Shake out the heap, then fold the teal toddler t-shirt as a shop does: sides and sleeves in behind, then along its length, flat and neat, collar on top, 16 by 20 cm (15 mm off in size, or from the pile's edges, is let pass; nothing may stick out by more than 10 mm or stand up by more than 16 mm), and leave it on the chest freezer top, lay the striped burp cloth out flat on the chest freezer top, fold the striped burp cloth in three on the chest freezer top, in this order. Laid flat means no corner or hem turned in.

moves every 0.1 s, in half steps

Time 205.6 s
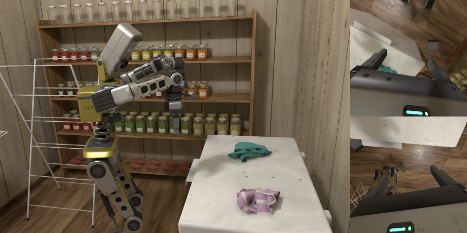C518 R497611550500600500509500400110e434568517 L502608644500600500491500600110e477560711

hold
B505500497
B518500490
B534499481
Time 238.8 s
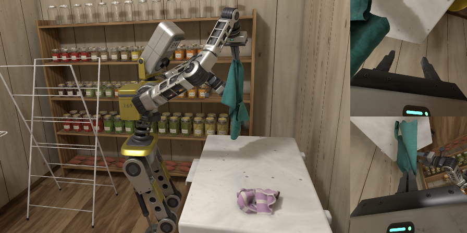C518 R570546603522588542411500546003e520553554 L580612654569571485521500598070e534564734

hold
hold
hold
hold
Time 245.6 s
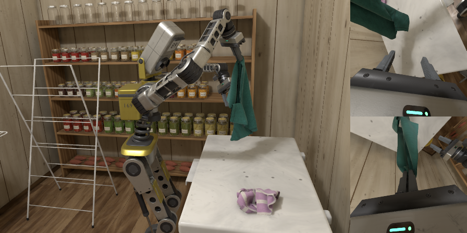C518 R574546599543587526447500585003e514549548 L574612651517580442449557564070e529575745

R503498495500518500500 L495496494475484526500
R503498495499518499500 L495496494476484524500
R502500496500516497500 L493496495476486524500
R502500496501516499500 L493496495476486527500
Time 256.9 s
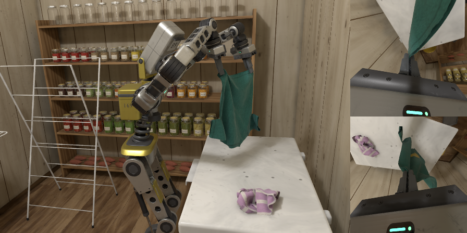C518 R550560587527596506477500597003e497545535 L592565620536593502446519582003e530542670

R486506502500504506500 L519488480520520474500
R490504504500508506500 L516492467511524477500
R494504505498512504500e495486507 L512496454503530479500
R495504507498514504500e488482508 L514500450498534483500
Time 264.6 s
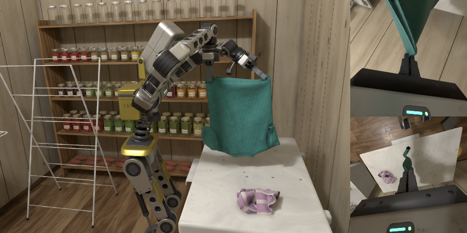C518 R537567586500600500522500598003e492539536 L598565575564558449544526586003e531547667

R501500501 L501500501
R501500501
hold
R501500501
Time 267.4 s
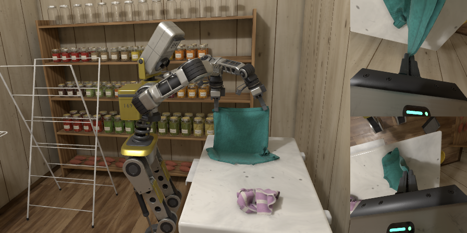C518 R551617631503598517521482596003e520550557 L612614620543590491521500598003e544561682

R512546549513500496500 L510548550
R512548549513502496500 L510548550501500504500
R512548549513502496500 L512550549
R512548549513500496500 L512548549503500503500
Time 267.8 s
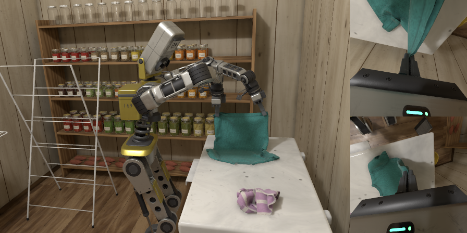C518 R553626641505597525521475594003e525556562 L614623629541591491521500598003e546565690

R512548549511500498500 L512548549503500503500
R512548549511500498500e521528532 L512548549501500504500
R512548549514500498500e518528529 L512548549
R510548550516500497500 L509548549
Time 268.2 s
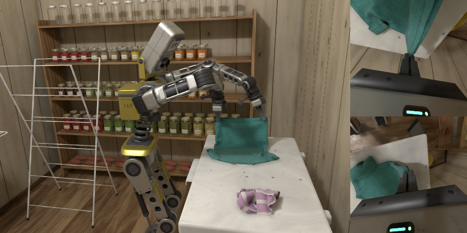C518 R555636651507594533520466592003e530562569 L616634639539592492521500598003e548569697

R510548547514500495500 L509548549
R510548547514500495500 L510550547501500501500
R510548547514500498500 L512550549
R510548547514500498500 L510550547500498503500
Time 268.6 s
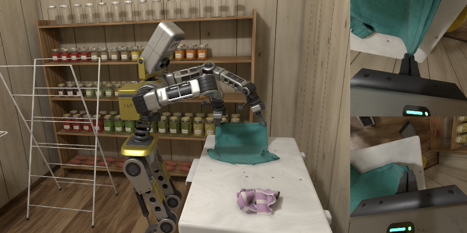C518 R558647661509590543519456588003e533571575 L618644649538592492522499598003e548574703

R509548549514500495500 L509548549
R509548549514500495500 L510548547501500501500
R510548547514500498500 L510548550
R510544544514500498500 L510544544
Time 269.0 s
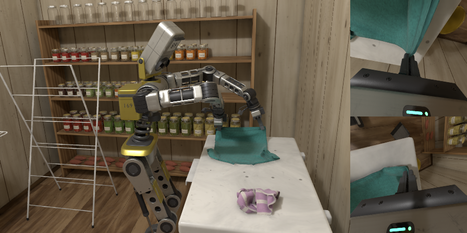C518 R560657672511585552518447583003e535581582 L621655660537593492521500598003e548581708

R506528527 L506528527
R502510509 L501510510
hold
hold
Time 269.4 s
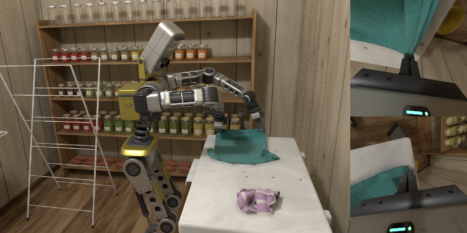C518 R561662677512582556518443580003e536585584 L622660665537593492521500598003e548583710

hold
R500498500501500499500
L500498497
R500500500 L499498496e503494492
hold
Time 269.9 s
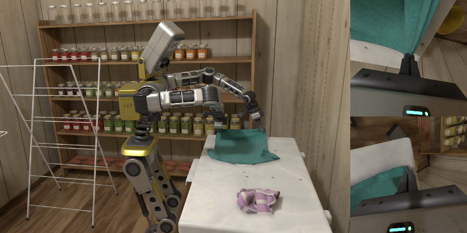C518 R561662677512582556517443580003e536584584 L622660665537593492521500598003e548582709

hold
hold
hold
R501502501 L500504503
R501514510 L502522509
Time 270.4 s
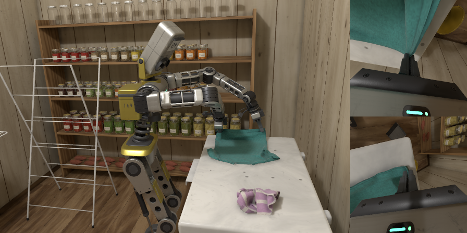C518 R561662677512582556517443580003e536584584 L622660665537593492521500598003e548582709

R500526518 L503542516499500501500
R502534523 L505552520
R503532521500502500526 L505548520500500500526
R501520513 L504530513
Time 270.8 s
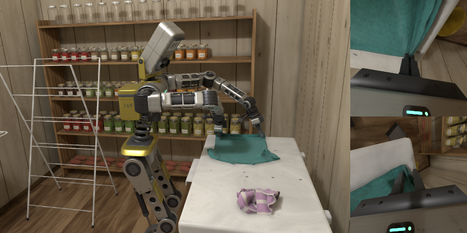C518 R561669681512582556518443580028e536590589 L623670668536593492521500598018e548588710

R501508504 L501510504500500500500
L500500500
hold
hold
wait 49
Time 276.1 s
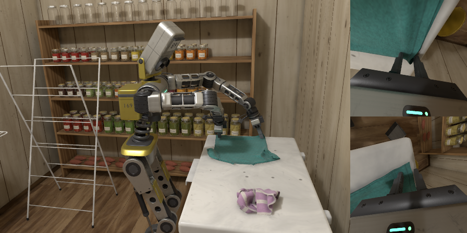C518 R562669681512582556518443580028e536590590 L623671669536593492521500598029e548589710

R505478520500498500500 L505472517
R507456534500496500504 L507446534500498500504
R495448510496490496500 L501442534497492503500
R483456469489484491503 L489456521495484507507
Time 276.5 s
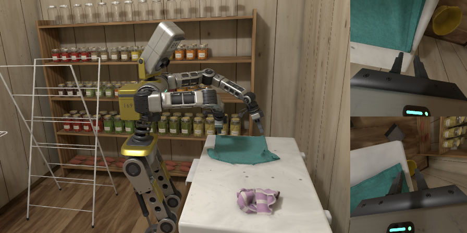C518 R562662685511583555515444581032e535587591 L623662674536593492519501598029e547585714

R480458445486482491500 L488458514495478510500
R479460444486480491500 L485458513495478510509
R477460445486478491500 L486460515494478511500
R476460446486478491505 L486460515494478511503
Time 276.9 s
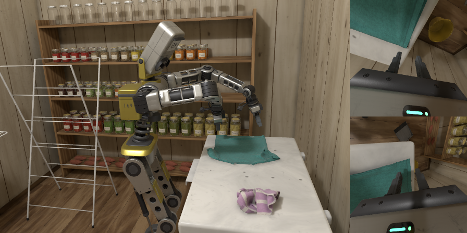C518 R557653673510587548498452588035e535577583 L620654677530595493503506600038e546579718

R477460445485480492500 L486460515495476510500
R477464445485478492500 L484462515495476510500e491470508
R479478446486472494500 L467476511495472510500
R479492446488468495500 L449492506497468508500
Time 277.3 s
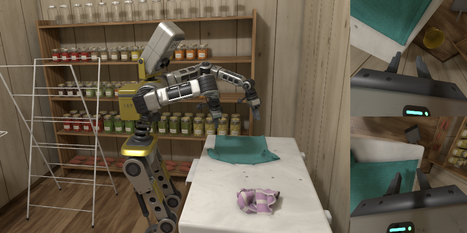C518 R552646662508591540480462590040e533569574 L616646680525597495484509598040e544574720

R479500446488466495500 L440502502497464508500
R479502446488464495500 L440502502497464508500e483486529
R480502445488464495500 L440500502497464508500e483494532
R480502445488464495500 L440500502497464508500e483494529
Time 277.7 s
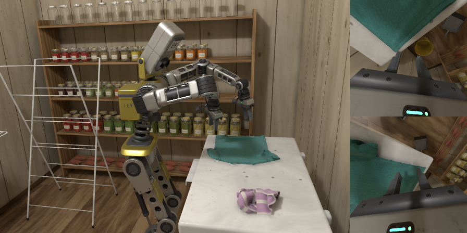C518 R548646650502594533456471585040e531569566 L603646681520598498458510590040e540570726

R480502445488464495500 L440500502497462508500
R480500445485464495500 L438500502497462508500
R482500447485464495500 L438500502497464508500
R482500447488464495500e489486475 L439500504497464508500e483496523
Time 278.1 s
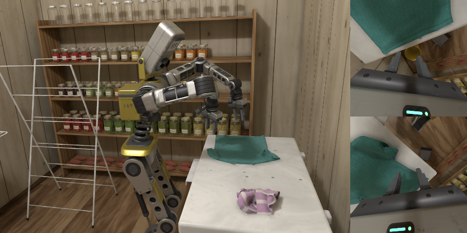C518 R543646638498597523434481572040e529568560 L590646681514599501435509576040e537568732

R480500445488464495500 L439500501497464508500e484508527
R480500445488464495500 L441500500497464508500
R480500445486464494500 L440502502497464508500
R483500445486464494500 L439500501497462508500
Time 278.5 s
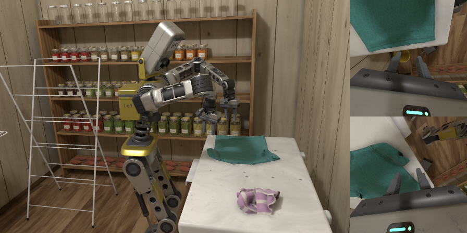C518 R539646627497599514416490553040e526565554 L577646682509600502417506555040e533569737

R483500445488464495500 L439500501497462508500
R483500445486466496500 L439500501497464508500
R483500445486466496500 L439500501497464508500
R483500451488466495500 L443500503497466508500
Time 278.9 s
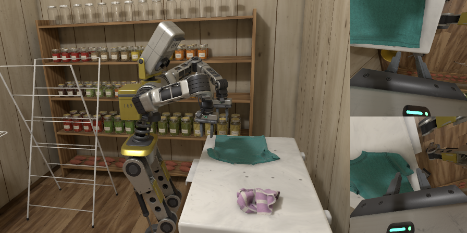C518 R536646617498600505406497533040e522564548 L566646682503600501406503534040e529568742

R489500467492478497500 L465500500497478505500
L487500498
L500500500
hold
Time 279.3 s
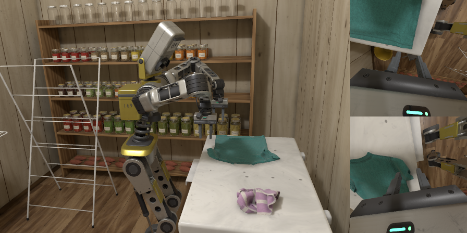C518 R534646611500600500402500521040e520563546 L560646682500600499402500521040e528569743

hold
hold
R500500500
R499500499
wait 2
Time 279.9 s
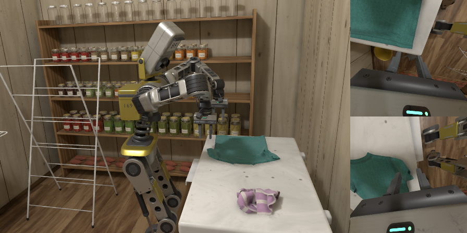C518 R533646611499600500402500521040e520563546 L560646682500600499402500522040e528569743

hold
R504518523500500500497
R510538547501500499496e534514553
R514548557
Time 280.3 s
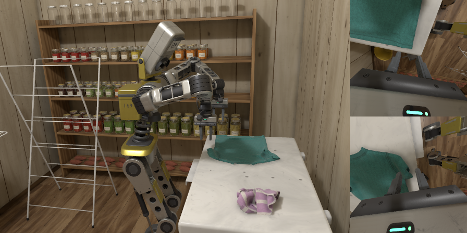C518 R535650615500600500402500521036e524565551 L560646682500600499402500522040e528569743

R514548555
R513546553
R511546552
R507544534
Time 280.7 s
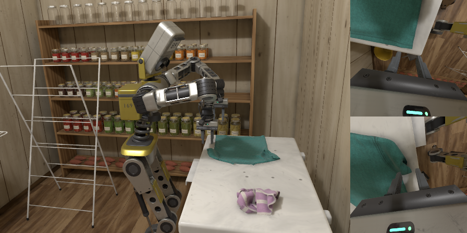C518 R538661628500600500402500521036e531571564 L560646682500600499402500522040e528569743

R502542511501500499497
R500540500
R501538499
R500524500
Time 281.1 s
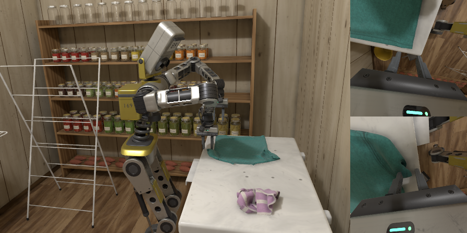C518 R538670628500600500402500521033e533577566 L560646682500600499402500522040e528569743

hold
hold
R500500500
hold
R500504500
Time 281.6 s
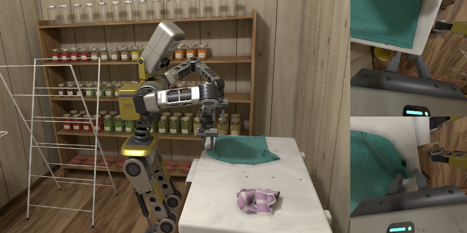C518 R538670628500600501402500521033e533578567 L560646682500600499402500522040e528569743

R500506500
R500508500
R501508501
R500508500
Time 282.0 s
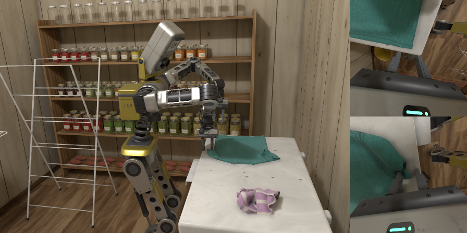C518 R538672629500600501402500521033e533579567 L560646682500600499402500522040e528569743

R500508500499502501500
R500508500
R500508500
R500500500
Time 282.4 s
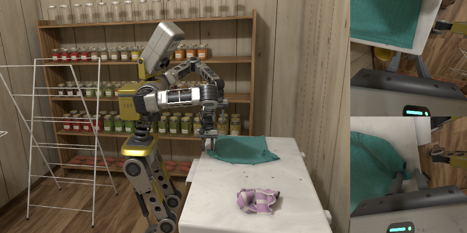C518 R538672629500600500402500522033e534579568 L559646682500600499402500522040e528569743

hold
hold
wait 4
R499502499
R500504497
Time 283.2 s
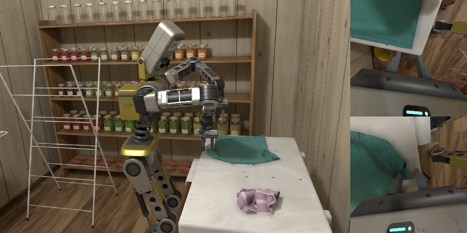C518 R538672629500600500402500522033e533579568 L560646682500600499402500522040e528569743

hold
R500504500
hold
R500504500500500500496
hold
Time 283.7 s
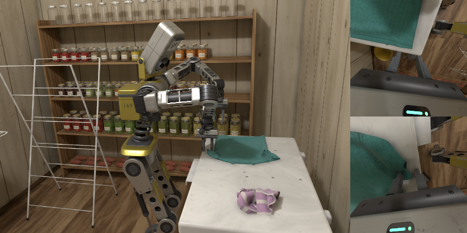C518 R538672628500600500402500522029e533579567 L560646682500600499402500522040e528569743

R499504499500500500495
hold
R497504500500500500495
hold
